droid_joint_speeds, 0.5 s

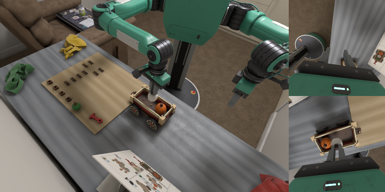R joints 94 19 -86 82 -87 95 -89, 647 -47 166, 0 0 -100, -49 -87 0, 11. L joints 96 46 -80 93 96 -103 -63, 620 265 230, 1 -2 -100, 93 -37 1, 46. Torso joints 552. Camera 1125 46 724, -61 -17 -78, -34 94 6

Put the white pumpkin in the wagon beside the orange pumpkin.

[-0.08, 0.01, -0.04, 0.03, -0.06, -0.07, 0.01, 1.00, 0.00, 0.00, 0.00, 0.00, 0.00, 0.00, 0.00, 0.59, 0.000]
